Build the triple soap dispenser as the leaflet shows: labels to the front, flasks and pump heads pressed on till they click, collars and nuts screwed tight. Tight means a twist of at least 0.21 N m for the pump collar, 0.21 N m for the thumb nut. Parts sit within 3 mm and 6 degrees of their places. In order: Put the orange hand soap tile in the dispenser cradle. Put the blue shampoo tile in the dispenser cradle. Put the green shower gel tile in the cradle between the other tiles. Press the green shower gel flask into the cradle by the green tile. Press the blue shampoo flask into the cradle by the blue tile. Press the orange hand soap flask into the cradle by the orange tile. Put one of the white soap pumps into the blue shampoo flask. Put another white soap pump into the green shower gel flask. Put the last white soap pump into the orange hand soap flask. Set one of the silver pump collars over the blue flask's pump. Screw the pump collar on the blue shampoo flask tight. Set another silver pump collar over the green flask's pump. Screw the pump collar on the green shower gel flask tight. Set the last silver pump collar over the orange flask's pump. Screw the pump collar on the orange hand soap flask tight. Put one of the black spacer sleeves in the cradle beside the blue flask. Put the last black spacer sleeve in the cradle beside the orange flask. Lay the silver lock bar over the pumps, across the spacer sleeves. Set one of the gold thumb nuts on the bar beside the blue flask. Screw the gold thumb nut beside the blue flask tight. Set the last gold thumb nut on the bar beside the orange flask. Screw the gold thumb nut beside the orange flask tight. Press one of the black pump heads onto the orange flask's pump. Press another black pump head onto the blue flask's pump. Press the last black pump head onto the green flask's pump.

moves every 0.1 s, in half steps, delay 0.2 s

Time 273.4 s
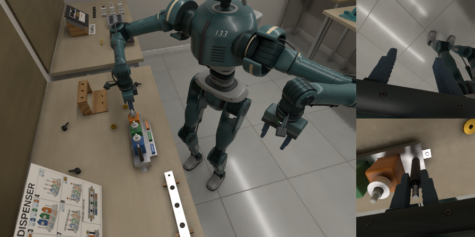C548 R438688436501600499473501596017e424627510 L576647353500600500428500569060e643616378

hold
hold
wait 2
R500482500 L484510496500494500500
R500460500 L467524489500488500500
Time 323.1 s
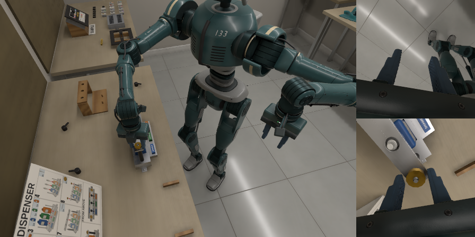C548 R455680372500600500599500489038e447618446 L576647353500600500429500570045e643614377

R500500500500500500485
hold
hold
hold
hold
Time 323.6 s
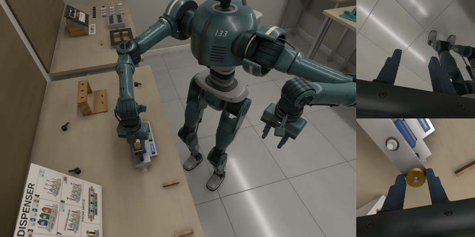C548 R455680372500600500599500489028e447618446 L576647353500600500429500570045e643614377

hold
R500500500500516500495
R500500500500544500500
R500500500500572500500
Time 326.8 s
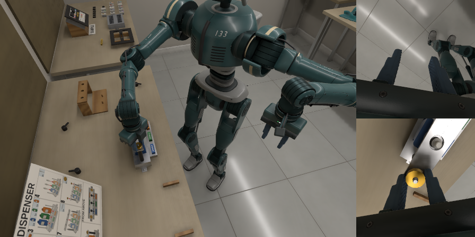C548 R455681372500600500557500582029e449627447 L576647353500600500429500570045e643614377

R498500499500502500504
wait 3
R498500499500512500500
R498500499500524500500
R498500499500526500500e499496502
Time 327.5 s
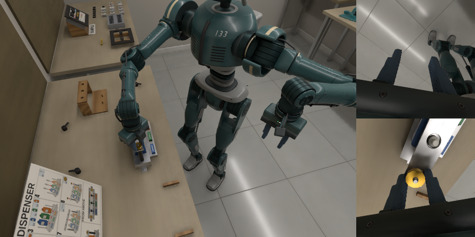C548 R455681372500600500560500580029e449628447 L576647353500600500429500570045e643614377

R498500499499522502500
R498500499499518502500
R501500498500514500500
R501500498500508500500
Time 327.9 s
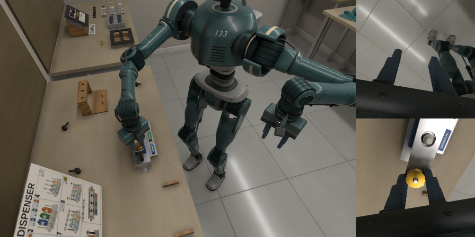C548 R455681373500600500573500568028e449627447 L576647353500600500429500570045e643614377

hold
R498500499500500500504
hold
hold
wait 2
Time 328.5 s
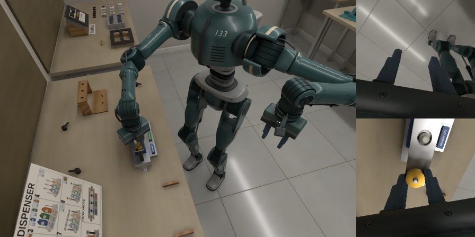C548 R455681372500600500577500564028e449627447 L576647353500600500429500570045e643614377

R500500500500510500500
R500500500500522500500
R500500500500524500500
R500500500500520500500
R500500500500518500500
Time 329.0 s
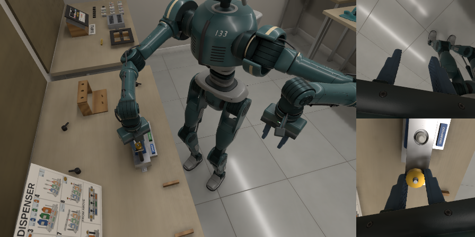C548 R455681372500600500584500555027e449628447 L576647353500600500429500570045e643614377

R500500500500516500500
R500500500500512500500
hold
hold
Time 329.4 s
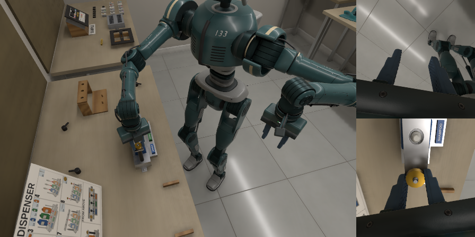C548 R455681372500600500588500547027e449628447 L576647353500600500429500570045e643614377

R500502500500504500510
hold
hold
hold
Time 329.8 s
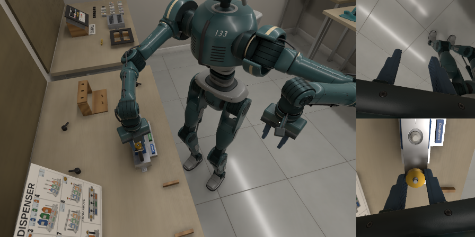C548 R455681372500600500589500546037e449628447 L576647353500600500429500570045e643614377

hold
hold
R500480500
R499458502
R493430517500496500500
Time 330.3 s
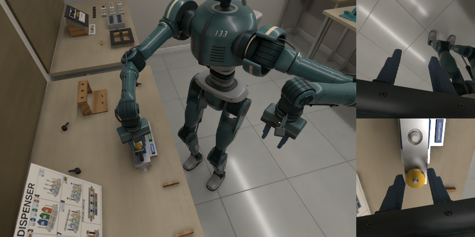C548 R455680372500600500589500546037e449628447 L576647353500600500429500570045e643614377

R487418536500490500515e460468530
R471434571500484500500e439480560
R460464604500480500500e427502592
R454494619501480498500e432516609
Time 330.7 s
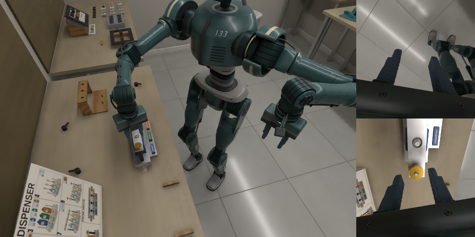C548 R452665380500600499586501551050e441623453 L576647353500600500429500570045e643614377

R454512623501480498500e441518616
R454524623503480499500e452516622
R455528621503482499500
R455530621501482498500
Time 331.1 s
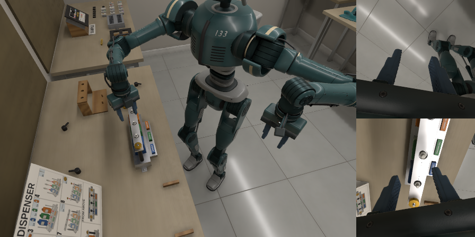C548 R442665406500600499577501563052e428626478 L576647353500600500429500570045e643614377

R454530623501482498500
R455530621501482498500
R455532621501482498500
R455540617501482498500
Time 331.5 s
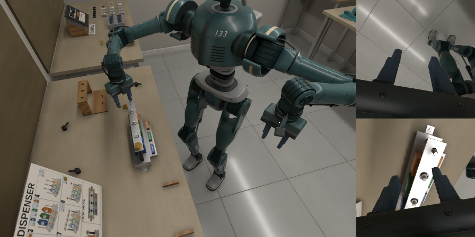C548 R432671432500600499568501573052e424627506 L576647353500600500429500570045e643614377

R456552611500480500500
R464572597500482500500
R469590584502484501500
R478600559503486499500
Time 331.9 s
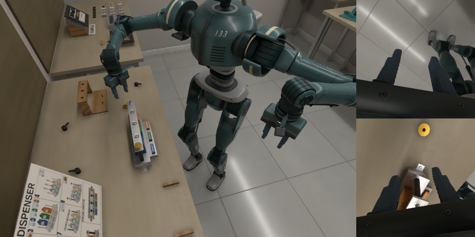C548 R423683456500600499557501582052e428624531 L576647353500600500429500570045e643614377

R486600538500488500500e510510515
R495580518500492500500e503512499
R499554506500496500500
R500528500
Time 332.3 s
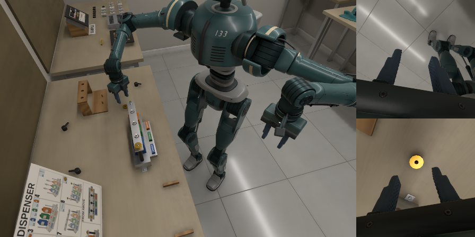C548 R420703465500600500550500587052e431626535 L576647353500600500429500570045e643614377

hold
hold
hold
R498518499
R498536499
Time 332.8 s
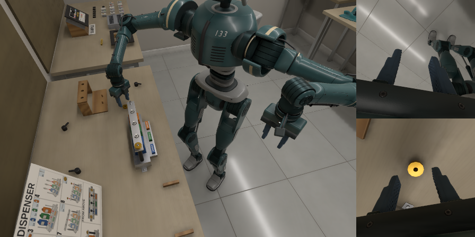C548 R420706465500600500549500587052e431627535 L576647353500600500429500570045e643614377

R500544500
R500540500
R500524500
hold
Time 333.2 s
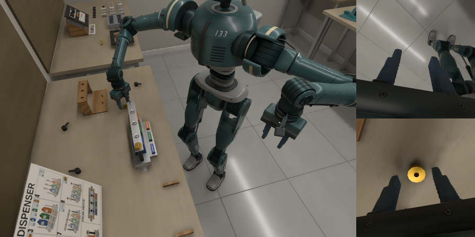C548 R419713465500600500549500587052e431631533 L576647353500600500429500570045e643614377

hold
R501500498500500500474
R500500500
hold
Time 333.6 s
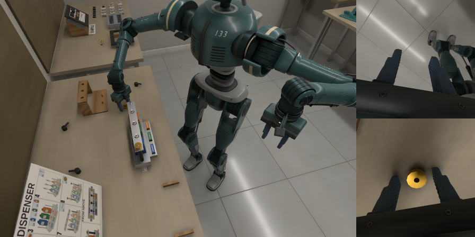C548 R419715465500600500549500587052e431631532 L576647353500600500429500570045e643614377

hold
hold
hold
R500500500500500500496
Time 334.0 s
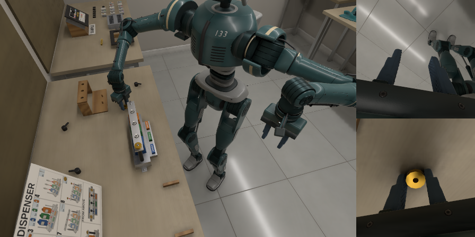C548 R419716465500600500549500587029e431631532 L576647353500600500429500570045e643614377

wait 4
R500484500500490500500
R501468498500476500500
R502454497500448500500
R504446497500424500500
R507438492500410500500
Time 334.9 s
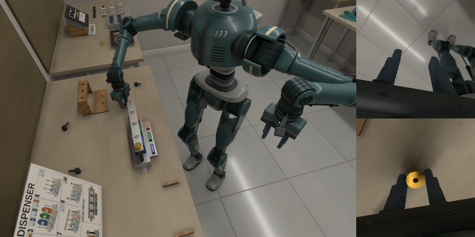C548 R420710465500600500531500595029e431629534 L576647353500600500429500570045e643614377

R511438485500404500500
R512446484500400500500
R512458484501400498500
R511466485501400498500e492484491
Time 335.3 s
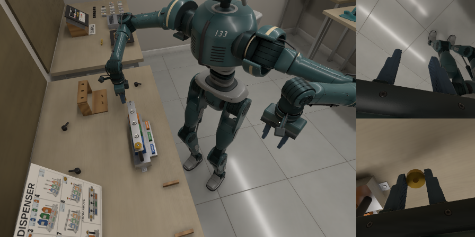C548 R422697462499600500462500593029e430625534 L576647353500600500429500570045e643614377

R512470486499400497500
R511470485498402499500
R513472485500400500500
R514472483500400500500
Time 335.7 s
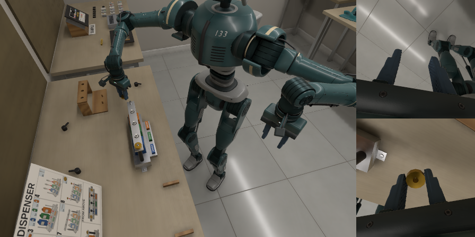C548 R424690459500600500410500543029e429622533 L576647353500600500429500570045e643614377

R513472482501400498500
R514472480501400498500
R516472479500400500500
R518474480500402500500
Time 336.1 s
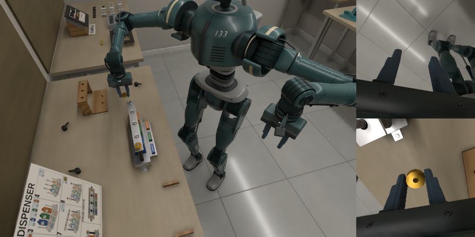C548 R427684455500600500405500470029e427622529 L576647353500600500429500570045e643614377

R517474478498400499500e491490479
R516474479499400497500
R516476479500400500500
R515480481500400500500
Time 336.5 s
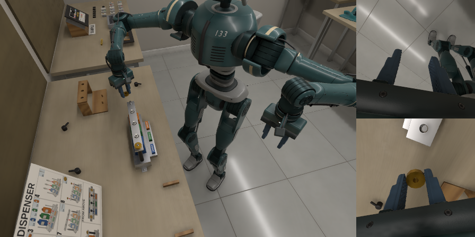C548 R431678451500600500450500414029e426620525 L576647353500600500429500570045e643614377

R513480482500400500500
R512482484501402498500
R513484485501400498500
R512486486498400499500
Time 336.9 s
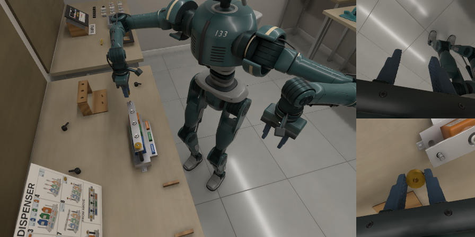C548 R434674447500600500521501402029e424620520 L576647353500600500429500570045e643614377

R512488486498402499500e495488484
R515488481500404500500
R518490476500412500500
R515500481501432498500
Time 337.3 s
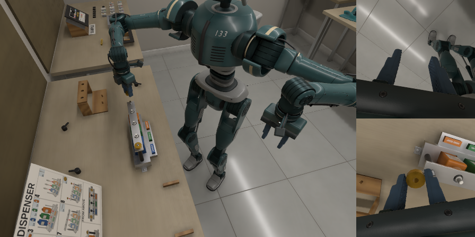C548 R437671443500600500581500442029e423618517 L576647353500600500429500570045e643614377

R508510491501454498500
R501510498500478500500
hold
R500500500500498500500
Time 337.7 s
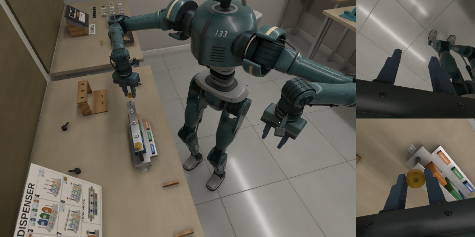C548 R439672441500600500597500475029e423619513 L576647353500600500429500570045e643614377

hold
hold
R496504486498500499500
R497508473
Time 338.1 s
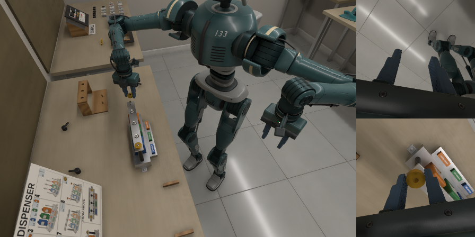C548 R439673441500600500597500476029e423619513 L576647353500600500429500570045e643614377

R498512476497500501500
R498514487
R498516495
R501518498
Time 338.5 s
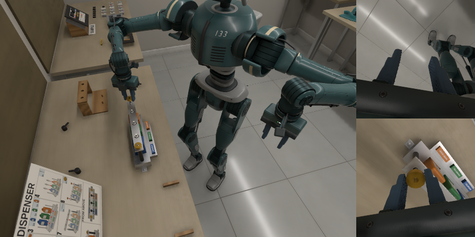C548 R438675436500600499597500476029e423621510 L576647353500600500429500570045e643614377

R500514500
hold
hold
hold
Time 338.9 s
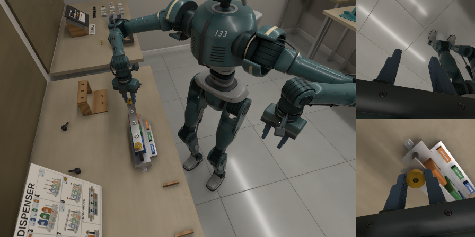C548 R438678436500600499597500476029e423622510 L576647353500600500429500570045e643614377

R500508500
R500516500
R500514500
hold
hold
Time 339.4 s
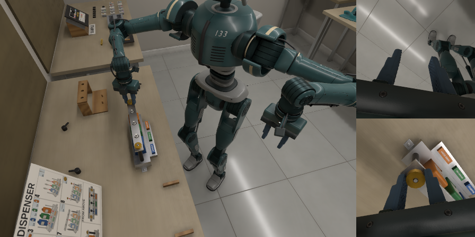C548 R438679436500600499597500476029e423622510 L576647353500600500429500570045e643614377

R501506498500528500500
R501506498500560500500
R501506498500586500500
R501506498500604500500
R499506497500614500500e501506498
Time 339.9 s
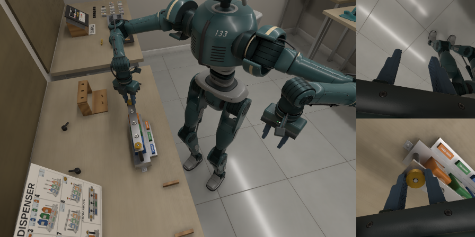C548 R438679436500600499586500449029e423624510 L576647353500600500429500570045e643614377

R499506497499614502500
R499506497499614502500
R499506497500616500500
R499506497500614500500
